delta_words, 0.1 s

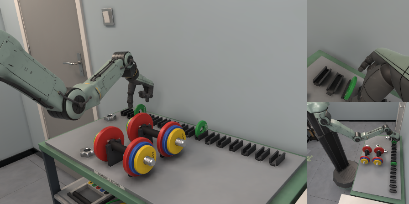R -103 453 1311, -14 98 12, 70 1 72, 57, tips 19 4 149, 19 108 150, 8 52 90, -13 48 80. Base. Camera 554, -3 33 94, 100 8 0

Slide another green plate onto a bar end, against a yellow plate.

R down 30 away 3 tipaway 1 open 1t500499500i500501500m500500500r500500500 B500500500
